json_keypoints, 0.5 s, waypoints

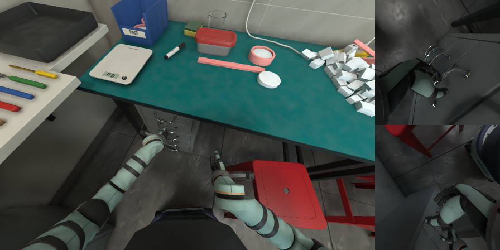R 444 -138 563, 97 0 -26, -26 0 -97, 40, tips 12 13 105, 18 66 105, 4 65 105. L 644 93 427, 92 -30 -26, 25 -8 97, 22, tips 13 -22 104, 17 -57 105, 3 -55 105. Base. Head -3 34. Camera 307 -5 1087, 49 -4 -87, -5 -100 2
{"right": {"points": [328.2, -138.8, 594.7, 451.8, -138.4, 592.1, 436.2, -138.4, 534.5], "thumb": [12.4, 13.1, 104.8], "index": [18.1, 65.5, 104.9], "middle": [3.6, 65.3, 105.1]}, "left": {"points": [533.4, 128.4, 457.9, 648.9, 91.1, 446.9, 638.6, 94.4, 406.6], "thumb": [13.0, -21.6, 104.5], "index": [17.5, -56.6, 105.0], "middle": [3.2, -55.3, 105.2]}, "base": [0.0, 0.0, 0.000], "head": [-0.050, 0.601]}

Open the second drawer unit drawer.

{"right": {"points": [328.1, -138.7, 594.9, 451.7, -138.3, 592.4, 436.0, -138.3, 534.4], "thumb": [12.4, 13.1, 104.6], "index": [17.9, 64.9, 105.6], "middle": [3.7, 66.1, 105.6]}, "left": {"points": [533.5, 128.4, 457.9, 647.0, 91.7, 439.6, 640.5, 93.8, 413.9], "thumb": [13.1, -29.0, 104.5], "index": [17.5, -48.9, 105.0], "middle": [3.3, -45.7, 105.3]}, "base": [0.1, 0.0, 0.000], "head": [-0.052, 0.598]}
